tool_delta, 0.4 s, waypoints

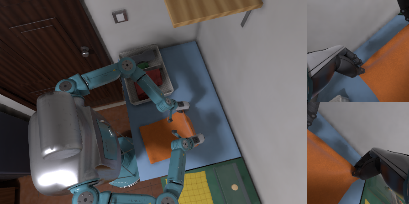R 174 1116 192, 9 100 3, 94 -10 32, 2, tips 13 35 125, 20 50 125, 5 52 126. L 109 1117 382, 8 100 3, -95 8 -32, 2, tips 18 -35 125, 25 -51 125, 4 -52 125. Base. Camera 2044, -7 93 37, 100 7 0

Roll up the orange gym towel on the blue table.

R499541544497500500498t506530488i500482492m500488494 L501459543504500500498t500470487i494515493m501507496 B500500500
